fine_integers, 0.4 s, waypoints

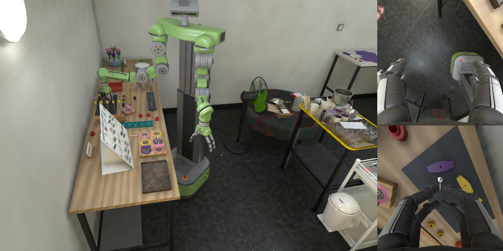R 357 -545 73, 0 0 -100, 28 -96 0, 3, tips 18 -9 147, 18 10 147, -18 8 147, -18 -10 146. L 397 428 143, 0 0 -100, 0 -100 0, 126, tips 18 74 147, 18 -74 147, -18 -74 147, -18 74 147. Base. Camera 1407 1015 1122, -67 -46 -58, -59 81 4
35714,-54470,7333,31060,4494,-48,303,1840,-933,14682,1842,969,14652,-1842,786,14654,-1842,-952,14637,39667,42790,14343,-31375,-2,-26,12610,1840,7400,14657,1842,-7408,14653,-1842,-7409,14653,-1842,7408,14654,0,0,0

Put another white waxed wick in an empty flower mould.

35715,-54471,7334,31063,4494,-50,1483,1840,-1533,14682,1842,1569,14652,-1842,1486,14654,-1842,-1552,14637,39683,42794,14335,-31378,-1,-26,12610,1840,7401,14657,1842,-7409,14653,-1842,-7409,14653,-1842,7408,14653,9,20,1
